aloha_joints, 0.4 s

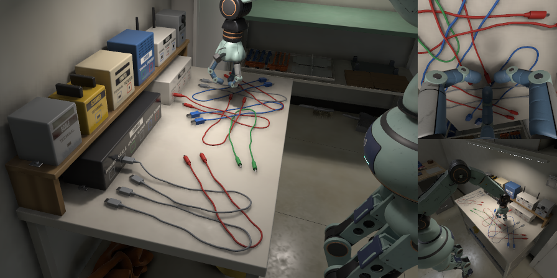R joints 19 43 90 4 40 23, 526 -182 72, 3 0 -100, 70 -71 2, 23, tips 0 -19 133, 17 10 133, -16 10 133. Torso joints 307. Base. Camera 324 915 565, 19 -82 -54, -97 -25 4
[0.333, 0.751, 1.574, 0.071, 0.699, 0.403, 0.16, 0.000, -0.019, 0.133, 0.017, 0.010, 0.133, -0.016, 0.010, 0.133, 0.307, 0.000, 0.000, 0.000]

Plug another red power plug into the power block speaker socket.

[0.392, 0.733, 1.680, 0.058, 0.638, 0.857, 0.16, 0.000, -0.020, 0.133, 0.017, 0.010, 0.133, -0.016, 0.010, 0.133, 0.307, 0.000, 0.000, 0.000]
